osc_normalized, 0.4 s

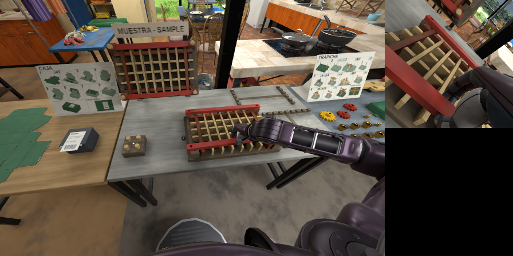R 435 -241 125, 0 0 -100, 100 6 0, 20, tips 13 23 104, 20 56 105, 6 55 106, -9 35 48, -18 35 43. Base. Camera 127 -13 601, 64 -8 -76, -12 -99 0

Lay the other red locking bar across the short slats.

[0.020, -0.087, -0.142, 0.005, -0.004, -0.055, 0.87, 0.000, 0.000, 0.000, 0.000, 0.000, 0.000, 0.000, 0.000, 0.000, 0.000, 0.000, 0.000, 0.000, 0.000, 0.000, 0.000, 0.000, 0.000]
